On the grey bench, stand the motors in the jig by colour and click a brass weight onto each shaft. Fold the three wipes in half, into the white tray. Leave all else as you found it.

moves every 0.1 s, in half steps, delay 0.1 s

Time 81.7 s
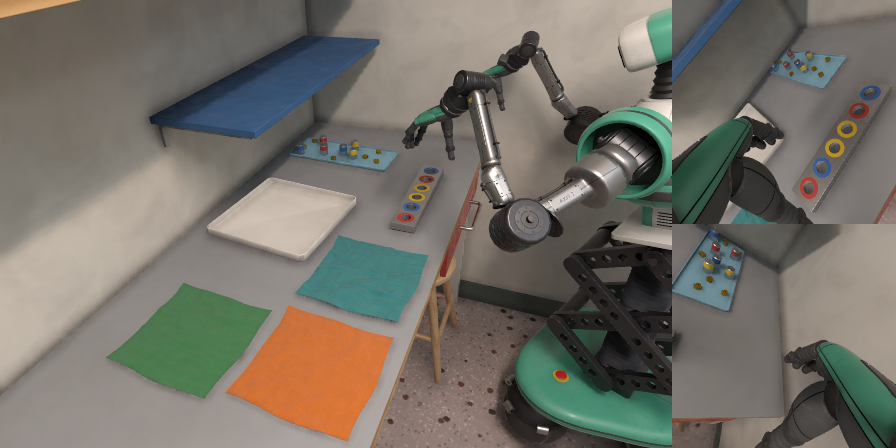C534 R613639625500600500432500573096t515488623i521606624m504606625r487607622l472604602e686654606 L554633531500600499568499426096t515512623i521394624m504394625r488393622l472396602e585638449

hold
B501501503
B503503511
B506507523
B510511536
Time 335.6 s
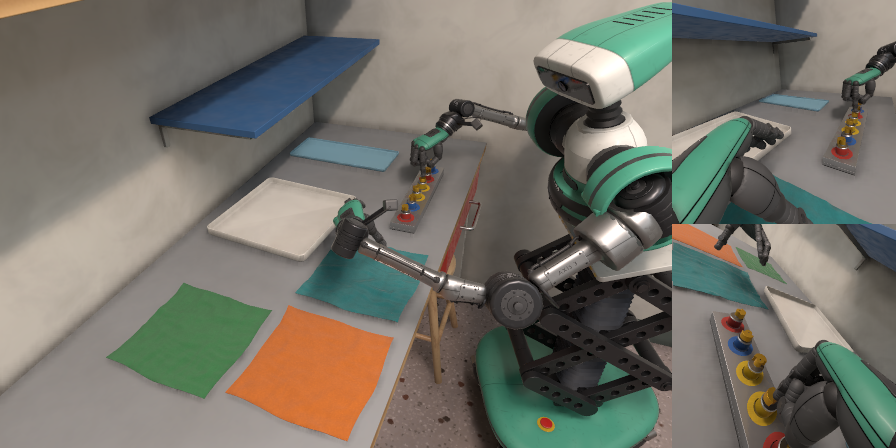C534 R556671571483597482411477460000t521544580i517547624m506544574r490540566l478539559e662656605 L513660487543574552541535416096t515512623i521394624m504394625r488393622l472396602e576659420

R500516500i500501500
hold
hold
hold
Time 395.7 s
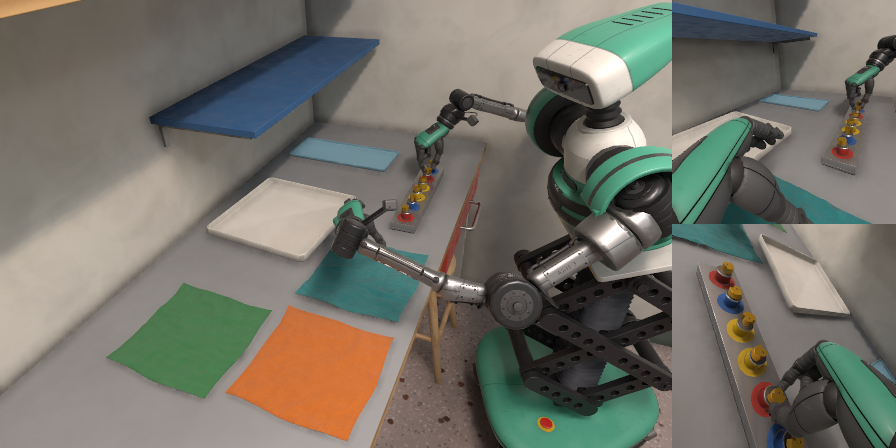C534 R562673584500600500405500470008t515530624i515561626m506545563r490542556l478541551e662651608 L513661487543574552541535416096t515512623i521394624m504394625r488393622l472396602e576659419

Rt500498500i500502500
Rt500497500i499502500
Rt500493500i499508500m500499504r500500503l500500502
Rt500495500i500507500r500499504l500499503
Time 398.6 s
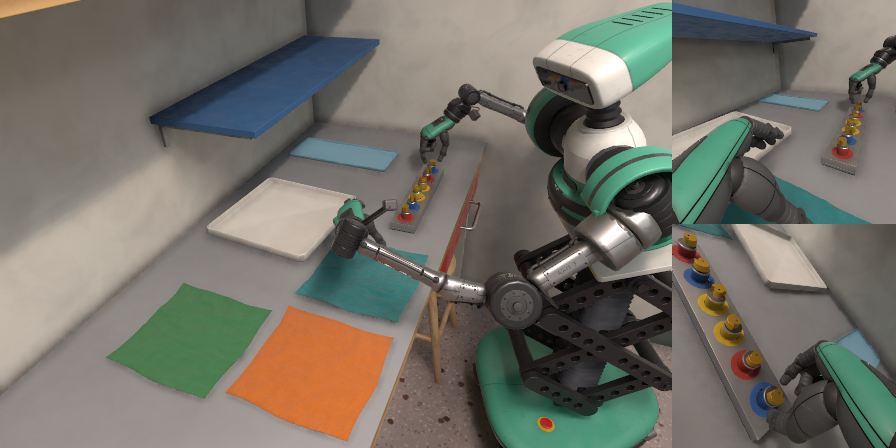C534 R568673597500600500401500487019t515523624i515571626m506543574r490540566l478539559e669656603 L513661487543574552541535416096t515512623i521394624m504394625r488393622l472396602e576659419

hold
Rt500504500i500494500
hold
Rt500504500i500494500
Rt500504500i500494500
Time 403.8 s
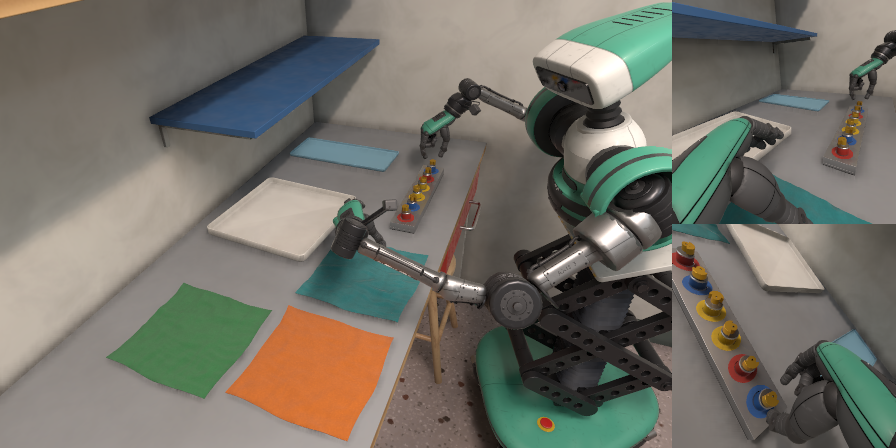C534 R568666597500600500401500488020t515522624i515571625m507543573r490541565l478540558e666654605 L513661487543574552541535416096t515512623i521394624m504394625r488393622l472396602e576659419

R500452500
R500462500l500499501
R500476500
R500488500
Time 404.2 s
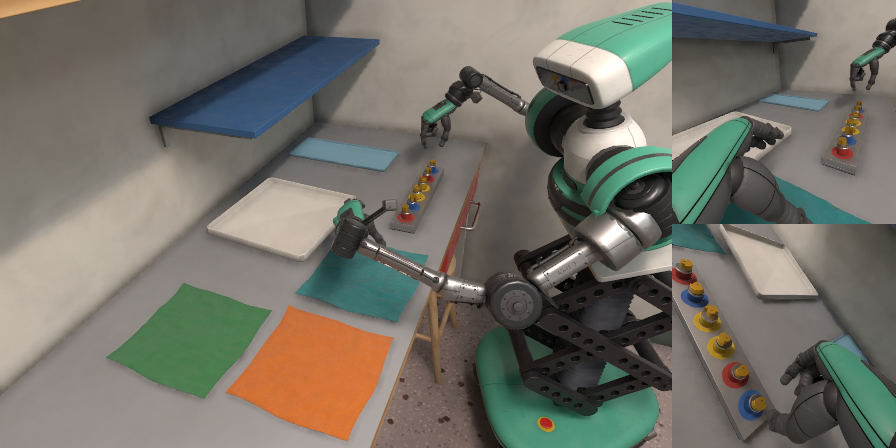C534 R568659597500600500401500488020t515522624i515571625m507543574r490540566l478539559e663652607 L513661487543574552541535416096t515512623i521394624m504394625r488393622l472396602e576659419

hold
hold
hold
B500503498
B502511493
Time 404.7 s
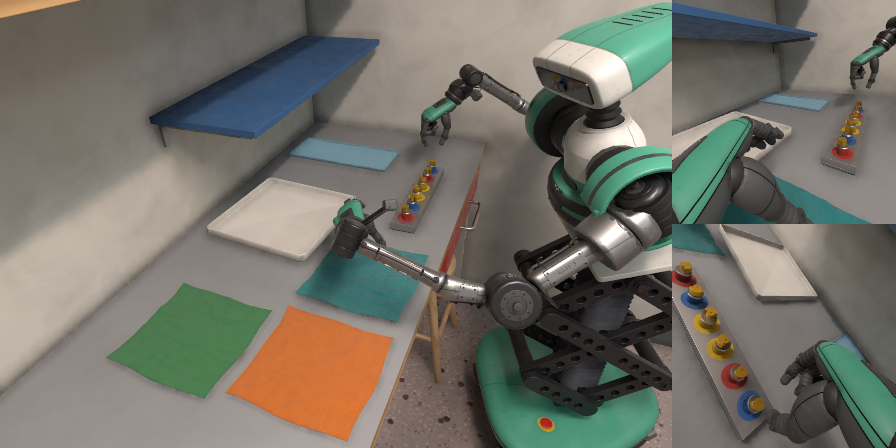C534 R568658597500600500401500488020t515522624i515571625m507543574r490540566l478539560e663652607 L513661487543574551541535416096t515512623i521394624m504394625r488393622l472396602e576659419

B504523485
R500498494 B506535477
R499498492502500500500 B508546469
B511555463
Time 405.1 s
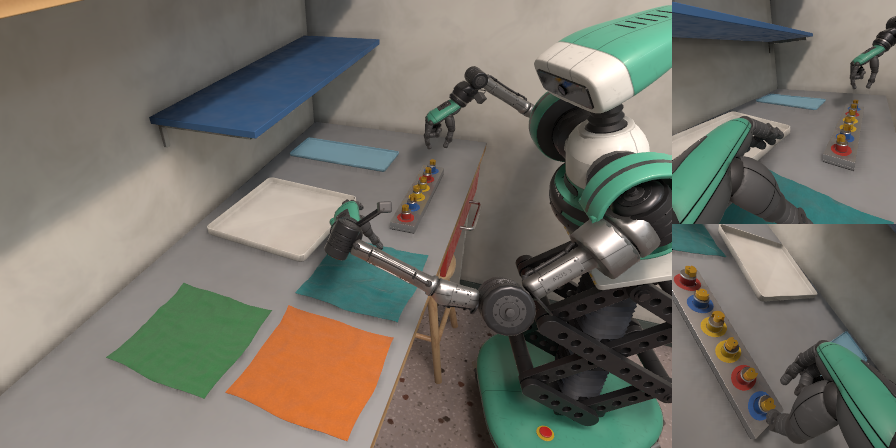C534 R572658590500600500400500494020t515522624i515571625m507543574r490540566l478539560e667652594 L510661483546574549536534413096t515512623i521394624m504394625r488393622l472396602e569659412

B512562458
R498498498 B513567456
B513569454
B514569454
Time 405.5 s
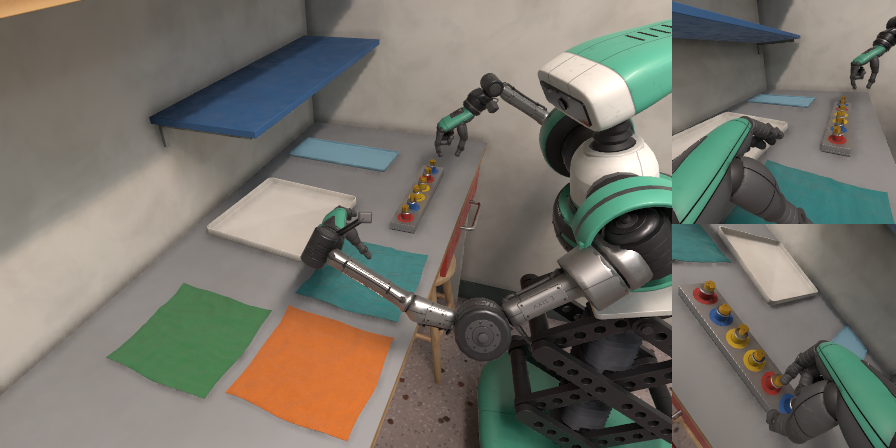C534 R578658573500600500400500506020t515522624i515571625m507543574r490540566l478539560e673652567 L503660475552574543525535410096t515512623i521394624m504394625r488393622l472396602e553659397

B513566455
B512561458
B511554463
B509546469
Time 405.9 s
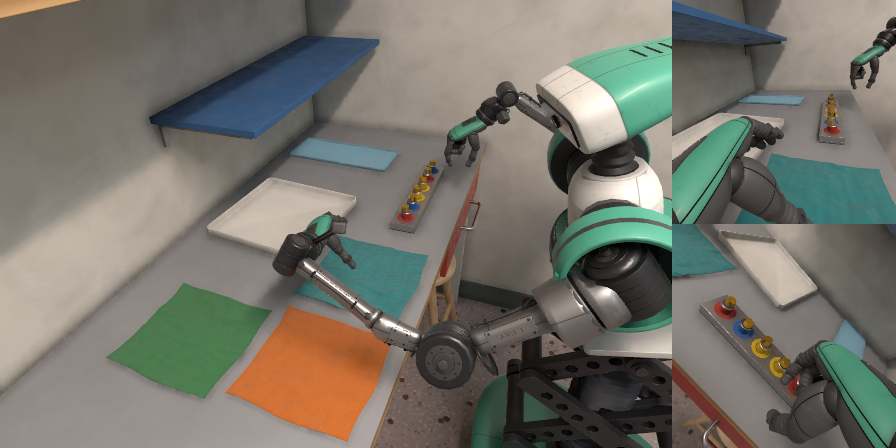C534 R582658557500600500402500518020t515522624i515571625m507543574r490540566l478539560e675652540 L496661469556574537515535407096t515512623i521394624m504394625r488393622l472396602e536659386

B506535477
B504523484
B502511493
hold
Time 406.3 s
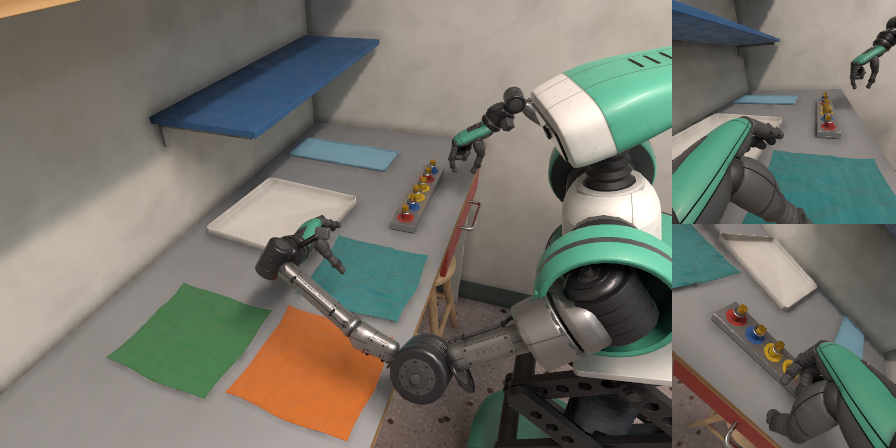C534 R583658550500600500403500523020t515522624i515571625m507543574r490540566l478539560e675652528 L493660466558574534510535407096t515512623i521394624m504394625r488393622l472396602e529659381

hold
hold
hold
hold
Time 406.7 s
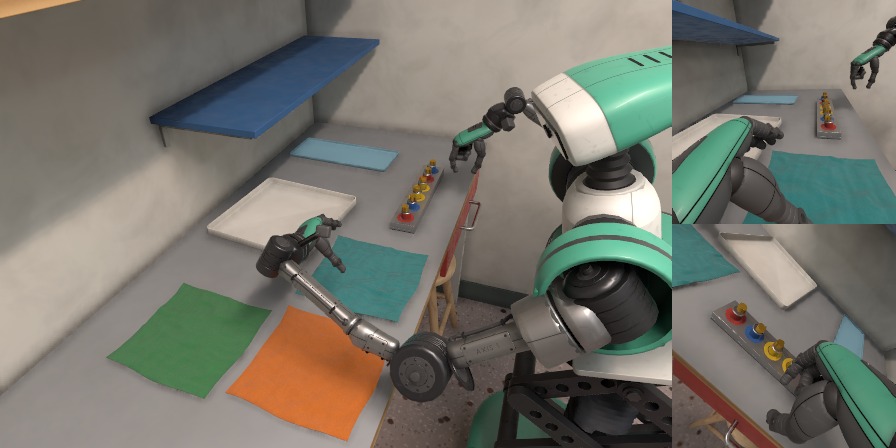C534 R583658551500600500403500522020t515522624i515571625m507543574r490540566l478539560e675652528 L493660467558574534510535407096t515512623i521394624m504394625r488393622l472396602e529659381

hold
L502496498494498500500
L502492496484494503500
L503486490474490508500
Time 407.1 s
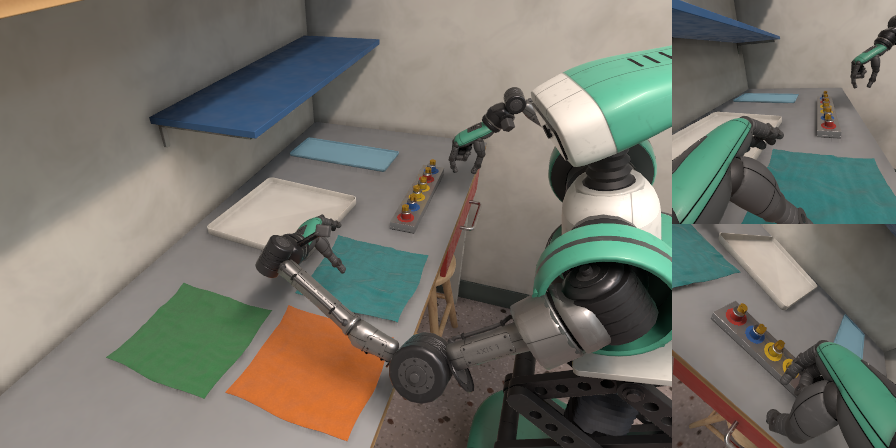C534 R583658551500600500403500522020t515522624i515571625m507543574r490540566l478539560e675652528 L493660466557576531511530405096t515512623i521394624m504394625r488393622l472396602e529659381

L503482486465484510500e482474473
L505478482457476513500e480466463
L505478478453466515500e479460457
L506480474453456517500e481458453
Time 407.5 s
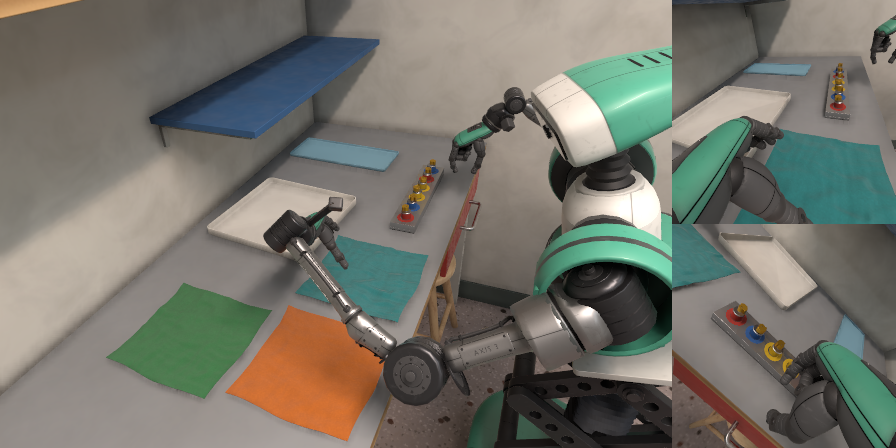C534 R583658551500600500403500522020t515522624i515571625m507543574r490540566l478539560e675652528 L493657462547587516526504403096t515512623i521394624m504394625r488393622l472396602e525653374

L506484470455450521500e483454449
L508488467461444523500e485452447
L508490467472442526500e489452447
L508492467480444525500e493456448
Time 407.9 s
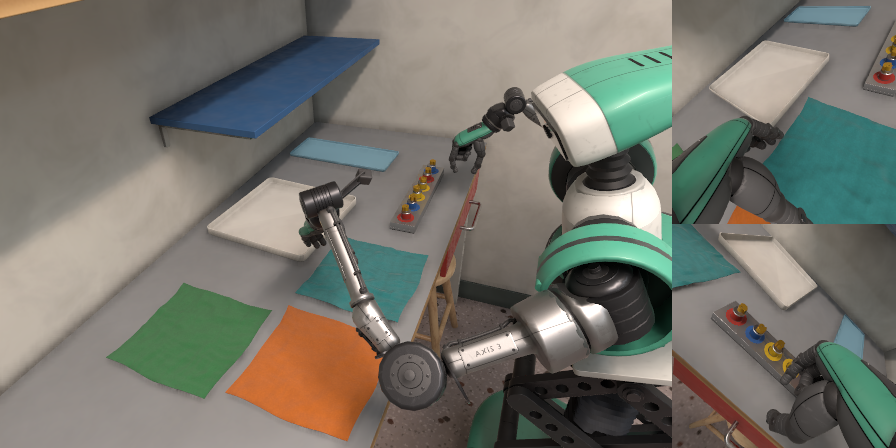C534 R583658551500600500403500522020t515522624i515571625m507543574r490540566l478539560e675652528 L494655455528596505561486422096t515512623i521394624m504394625r488393622l472396602e522643363

L508492467490448525500e497458452
L510494469495454522500e501464456
L510494475501462518500e504468462
L509496479503470514500e504476472
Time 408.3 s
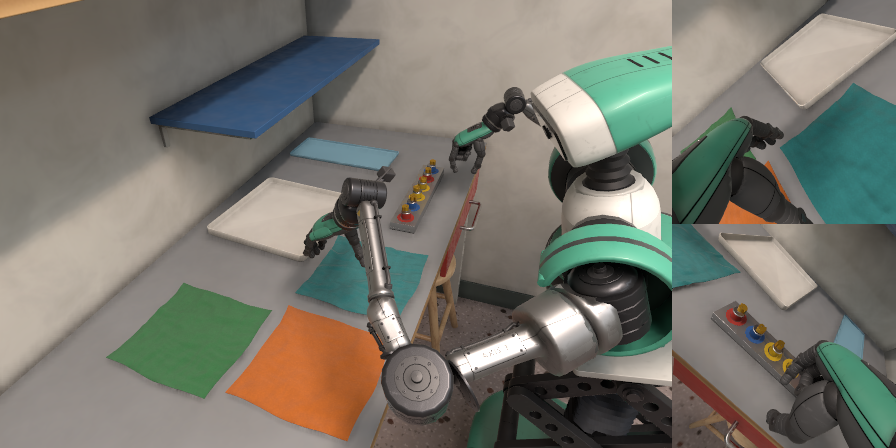C534 R583658551500600500403500522020t515522624i515571625m507543574r490540566l478539560e675652528 L495653449511599507584495447096t515512623i521394624m504394625r488393622l472396602e522636354

L507498486503480510500e503484480
L505500492502488506500e501492488
hold
hold
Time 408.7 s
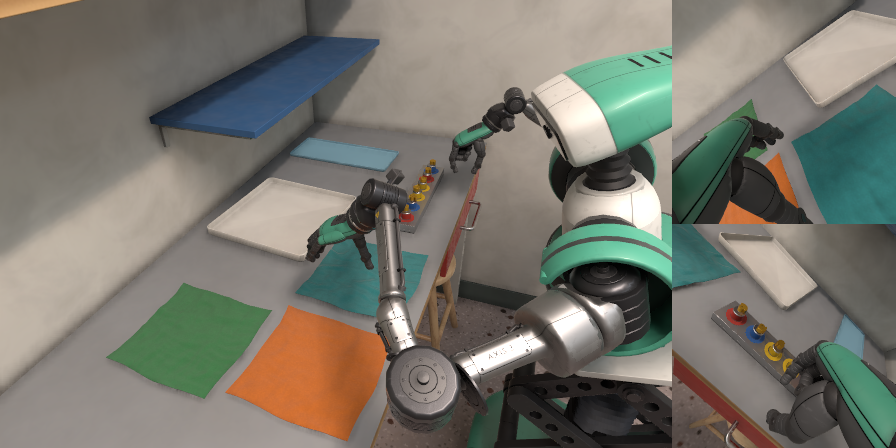C534 R583658551500600500403500522020t515522624i515571625m507543574r490540566l478539560e675652528 L496653447504599510590500456096t515512623i521394624m504394625r488393622l472396602e523634351

L500498500
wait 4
R498500498
R494502496498500502500
R488504495494502502500e490508503
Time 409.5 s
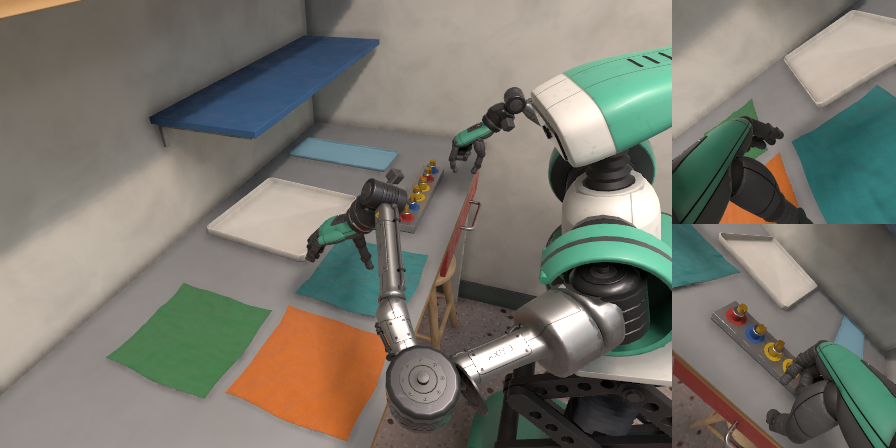C534 R583658550500600500403500522020t515522624i515571625m507543574r490540566l478539560e675652528 L496653447505599509590500456096t515512623i521394624m504394625r488393622l472396602e523634351

R481506491492502503500e480514505
R473508488490502505500e476518506
R467510482488502505500e472520506
R459510479486504507500e466522508
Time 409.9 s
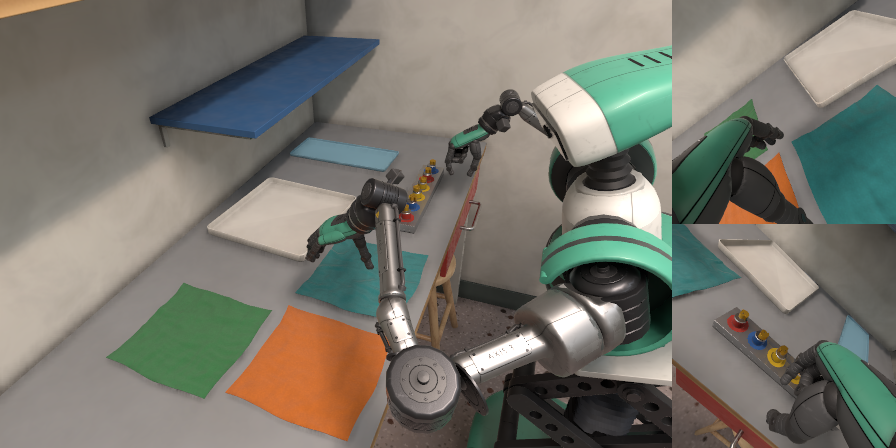C534 R578660548498600494403499523020t515522624i515571625m507543574r490540566l478539560e671656529 L496653447505599509590500456096t515512623i521394624m504394625r488393622l472396602e523633351

R452508473484502507500e461524511
R444508468482502505500e453524513 L500500500
R437504462482502505500e447522515
R433502456482500505500e443520516
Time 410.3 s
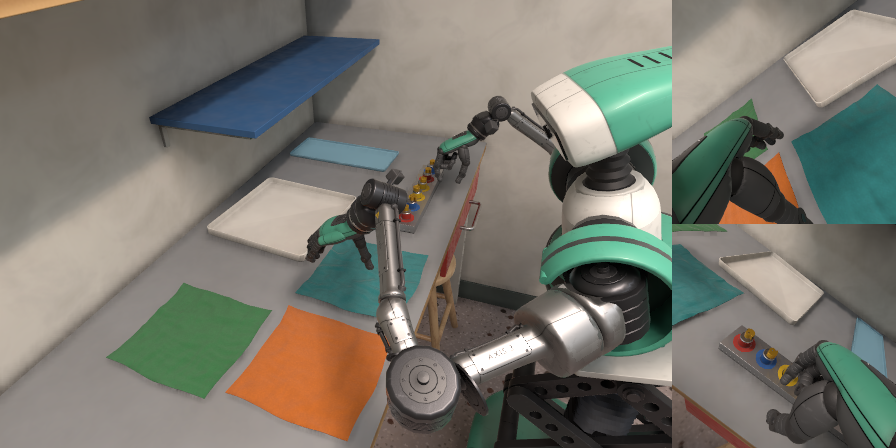C534 R567661542494598483403498525020t515522624i515571625m507543574r490540566l478539560e662660532 L496653447505599509590500456096t515512623i521394624m504394625r488393622l472396602e523633351

R431500450482498505500e437520514
R426494447484498505500e431516517
R424492441486498503500e427510517
R426490437488498501500e425504517
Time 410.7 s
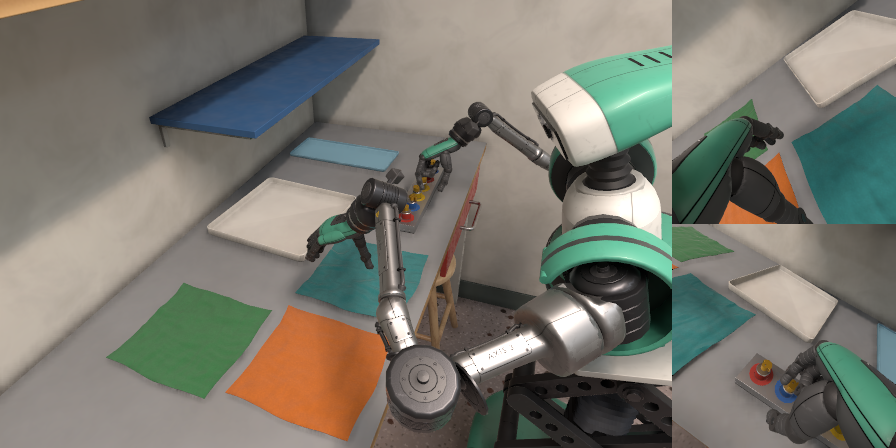C534 R552661531492595471403499524020t515522624i515571625m507543574r490540566l478539560e648663536 L496653447505599509590500456096t515512623i521394624m504394625r488393622l472396602e523634351

R427486433492498501500e423494517
R431486430494498498500e425488517
R433484430496498498500e425482517
R438482434500498498500e427474515
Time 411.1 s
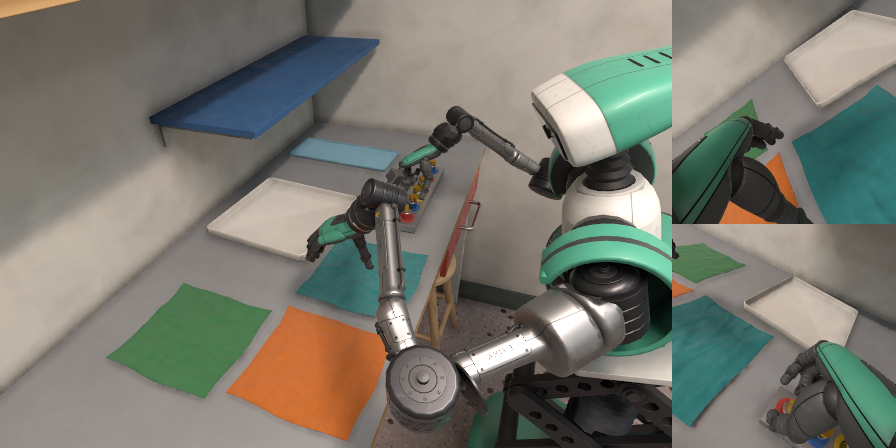C534 R538658516494594466402501521020t515522624i515571625m507543574r490540566l478539560e632660539 L496653447505599509590500456096t515512623i521394624m504394625r488393622l472396602e523633351

R444486438504500498500e431470515
R450486441506500498500e435462514
R456488447508502495500e441458514
R461488454510504497500e447454511
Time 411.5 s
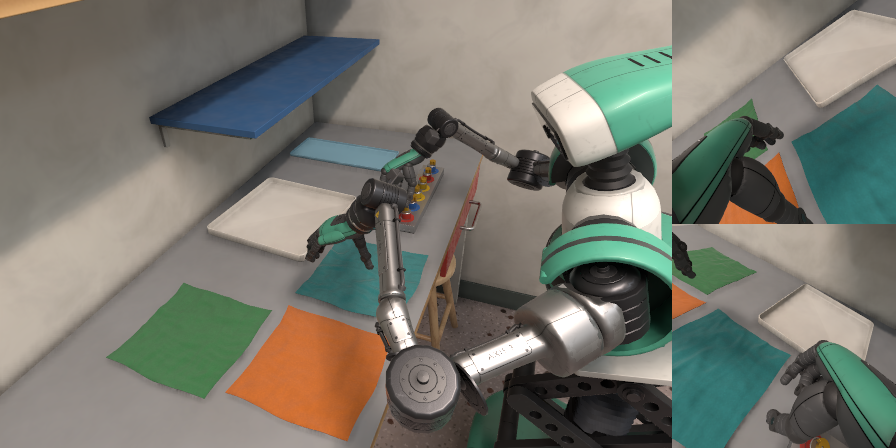C534 R527655503497595469402503521020t515522624i515571625m507543574r490540566l478539560e618653542 L496653447505599509590500456096t515512623i521394624m504394625r488393622l472396602e523634351

R467492462512506497500e452454509
R472496472512506497500e460454509
R474496478512506497500e464454506
R479496485512508499500e470456506
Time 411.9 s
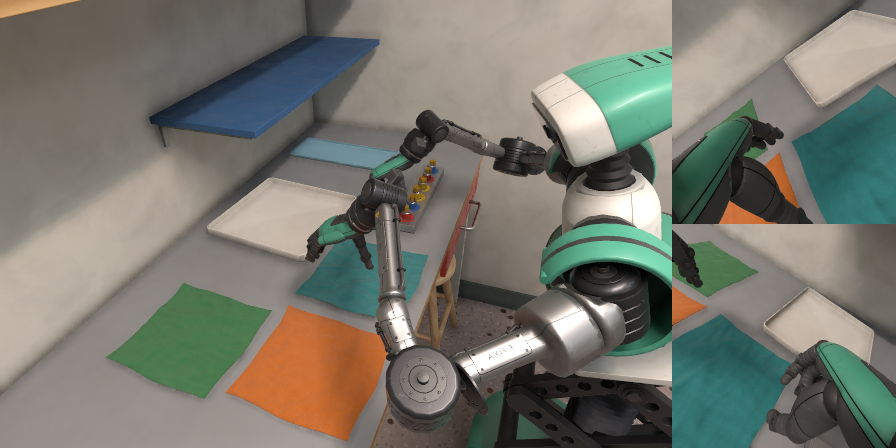C534 R520654496498597477403504524020t515522624i515571625m507543574r490540566l478539560e609643543 L496653447505599509590500456096t515512623i521394624m504394625r488393622l472396602e523633351

R481496489512508501500e476460504
R486498495512506501500e480466503
R488496497510506499500e484468501
R492500501508506499500e488476501
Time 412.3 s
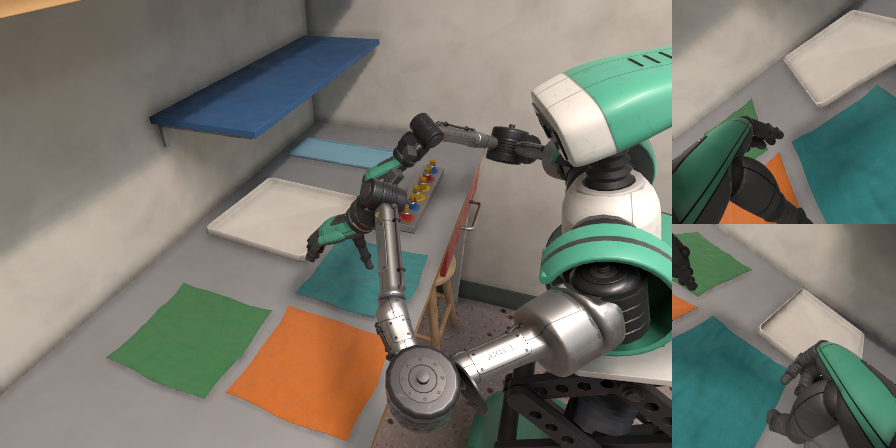C534 R517653494497599486404501529020t515522624i515571625m507543574r490540566l478539560e605636544 L496653447505599509590500456096t515512623i521394624m504394625r488393622l472396602e523634351

R494496500506504502500e492480501
R498500502504502500500
R498498502
hold
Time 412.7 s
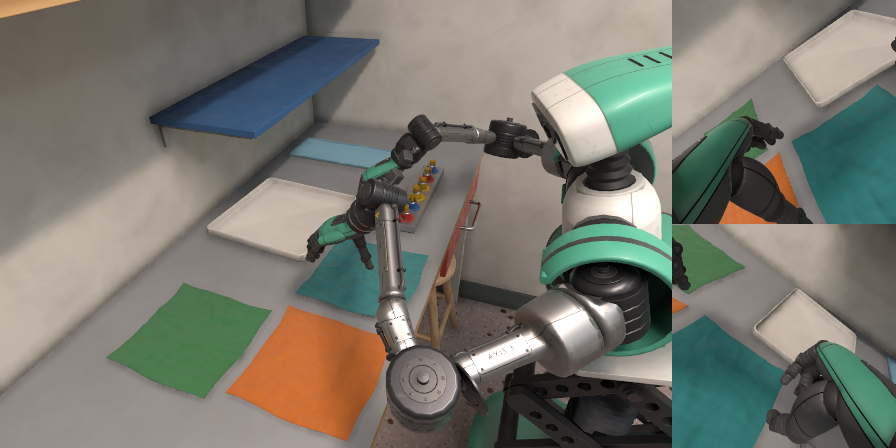C534 R515653495497599490405500532020t515522624i515571625m507543574r490540566l478539560e604634544 L496653447505599509590500456096t515512623i521394624m504394625r488393622l472396602e523634351

hold
hold
Rt500499501i501502501m499501502
Rt500491502i501511502m499502513r500500504l501500502
Rt500479501i502522501m498517537r499503529l501498516
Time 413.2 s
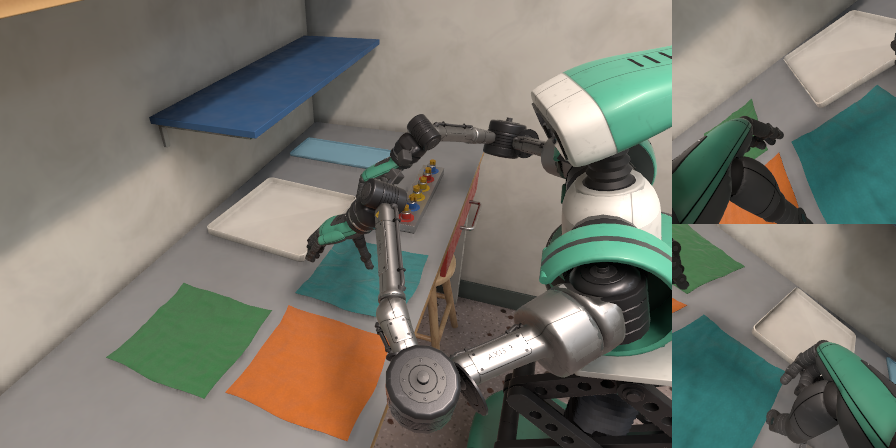C534 R515653495497599490405500532024t514520625i515575626m506543577r490540567l478539560e604634544 L496653447505599509590500456096t515512623i521394624m504394625r488393622l472396602e523634351

Rt501471499i502525500m498540548r496531553l499512540
Rt501474497i502523497m498554535r497561549l493545545
Ri505513497m500546515r498562526l492566525
Rm500527501r501534504l492553503
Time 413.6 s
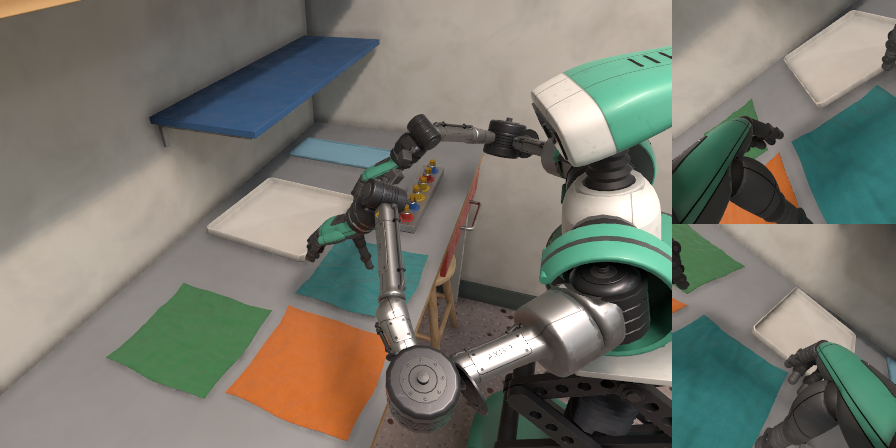C534 R515653495497599490405500532094t515490624i518604625m504594625r487592624l473578610e604634544 L496653447505599509590500456096t515512623i521394624m504394625r488393622l472396602e523634351

Rm500512500r501515498l499525493
Rl501507496
Ri500501500
hold
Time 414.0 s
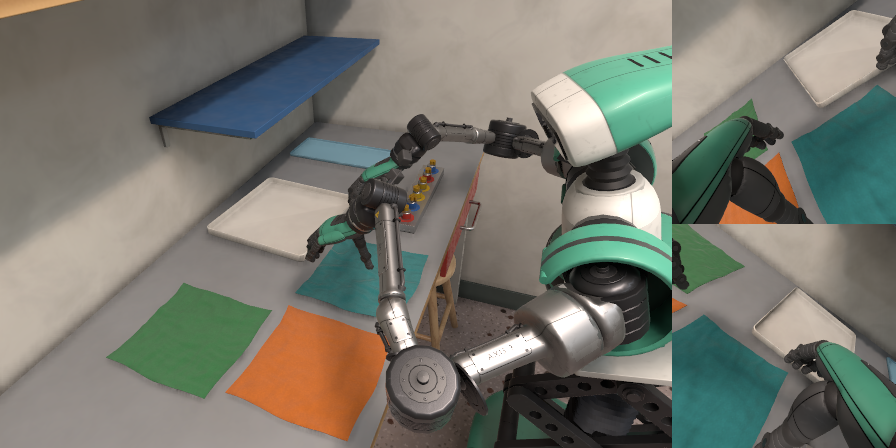C534 R515653495497599490405500532096t515488623i521606624m504606625r488607622l472604602e604634544 L496653447505599509590500456096t515512623i521394624m504394625r488393622l472396602e523634351

hold
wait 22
R500504500t500505502i500495502m500495500r500495500l500497502 L500504500t500499500i500501500m500501500r500501500l500501500
R502508500t500507502i500493502 L502510500t500498501i500502501m500503500r500503500l500502501
R502518500t500504501m500495500 L502518500t500493502i500504501r500503500
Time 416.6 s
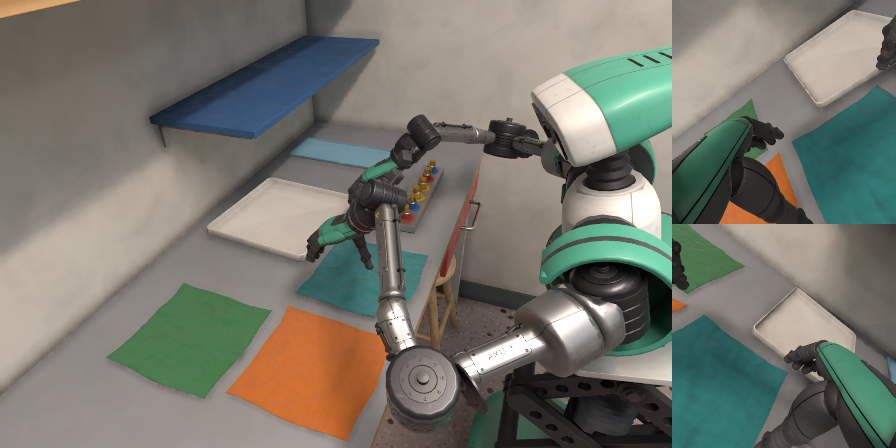C534 R515654495497599490405500532096t515491624i521602625m504603625r488603622l472602603e604634544 L496654447505599509590500456096t515511623i521396625m504395625r488394622l472397603e523634351

R502524500t500505500i500495500m500495500r500496500l500498501 L502524502t500496501i500504501
R502530502m500495500r500496500l500498501 L502528502t500495501r500504500l500503502
R502532502t500511502i500495501m500497500r500494500l500495503 L502530502t500486503i500507502m500504501r500506500l500504502
R504534502t499501500i500499500m500498500r500499500l500501499 L502532500t500498500i500503500m500505500r500504500l500501501
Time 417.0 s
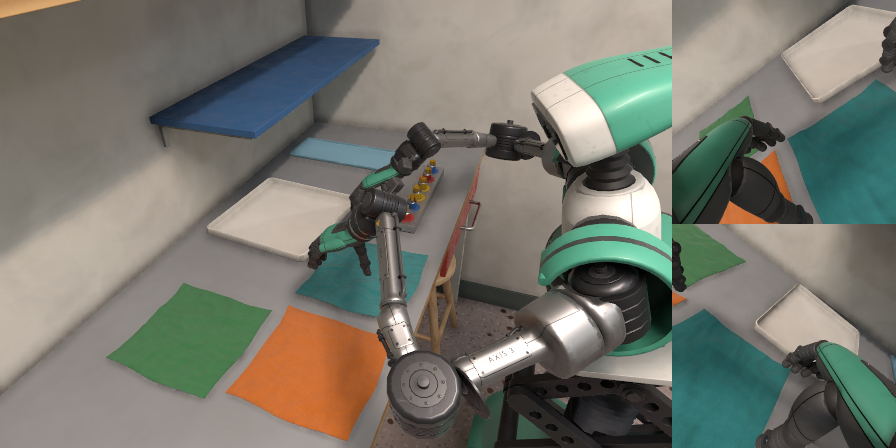C534 R516660495497599490405500532084t515498625i521597626m504597625r488598622l472599605e606636544 L496660448505599509590500456089t515503625i521401626m504397625r488400622l472400604e524636350

R504534502t500506501i500497500m500498500r500495500l500498501 L502532502t500499499i500503500r500505500l500502501
R504536502t501522500i499489501m500493500l500497502 L502532502t500504498m500504500l501500500
R502536502t500500499i500499499m500496500l500495502 L504532502t500500499i500502499m500505500r500505500l500503502
R502536502t500496498i500499499m500495500r500496500e510504503 L502532500t500497500i500503500r500504500l500502501
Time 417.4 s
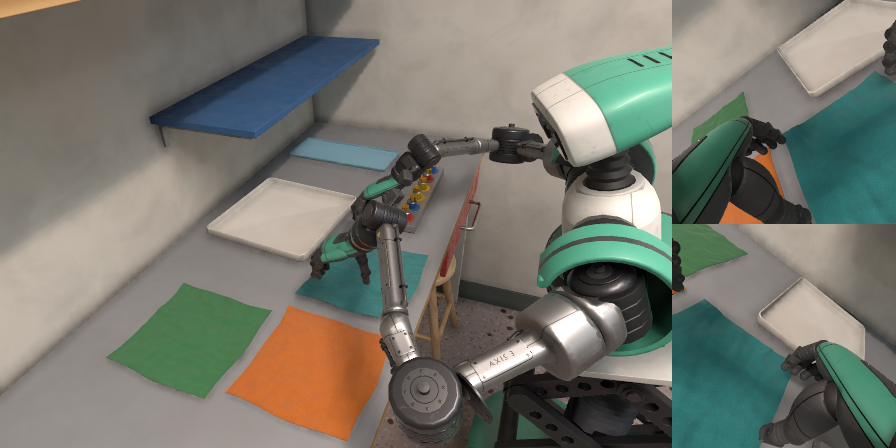C534 R516667495497599490405500532063t516513626i521589627m504592625r488593622l472594607e608639544 L496666448505599509590500456083t515502625i521404626m504403626r488405622l472401605e525639350

R502534502t499493498i500501499m500495500r500496500l500497501 L502532500t500496500i500503500m500504500r500505500l500504502
R504534504t500500499i500496500r500496500l500497501 L502532500t500496500i500504500m500505500r500504500l500505502
R504534502t500514500i500492500m500496500r500495500l500496501 L502532502t500496500m500505500r500505500l500505502
R502534504502502502500t500503500i500499500r500498500 L502532502t499496500i500503500m500505500r500504500
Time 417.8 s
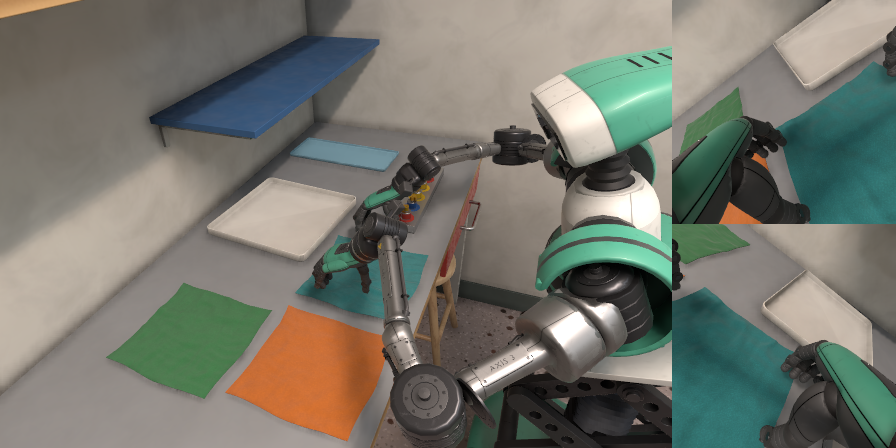C534 R517674496497599490405500531065t515507624i521587626m504587625r488588622l472590609e610640545 L497673448505599509590500456073t516497625i521409626m504409625r488410622l472407608e526642349

R502534502t500504500i500499500r500497500l500497501 L502532502t499496500i500504500m500505500r500504500l500505501
R502532502t500497500i500499500m500498500 L502530502t500496500i500504500m500505500r500503500e504504496
R502528500l500499500 L502532502t500496500i500504500l500503500
R502522500 L500526500t500496500i500502500l500501500
